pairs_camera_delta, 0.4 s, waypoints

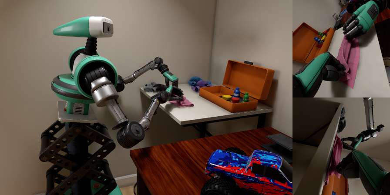R 203 3 1473, 89 21 41, -25 -53 81, 0, tips 15 42 125, 23 51 126, 5 46 125, -12 46 122, -28 49 110. L 164 -37 1621, 3 95 32, -80 -17 57, 0, tips 14 -42 125, 22 -53 127, 4 -47 124, -13 -47 122, -27 -49 109. Base. Camera 498, 1 -95 -31

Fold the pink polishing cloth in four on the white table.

R: position x=-4 y=+1 z=-1 rotation rx=+0.6 ry=+0.2 rz=-0.7 grip=+1 thumb thumb_x=+2 thumb_y=+16 thumb_z=-6 index index_x=-2 index_y=-11 index_z=-4 middle middle_x=+0 middle_y=-2 middle_z=-1 ring ring_x=+0 ring_y=+1 ring_z=+0 little little_x=+0 little_y=+0 little_z=+0 | L: position x=-6 y=+8 z=+2 grip=+1 thumb thumb_x=+3 thumb_y=-16 thumb_z=-6 index index_x=-2 index_y=+12 index_z=-4 middle middle_x=+0 middle_y=+2 middle_z=-1 ring ring_x=+0 ring_y=-1 ring_z=+0 little little_x=+0 little_y=-1 little_z=+0 | base forward=+0 left=+0 turn_left=+0.0
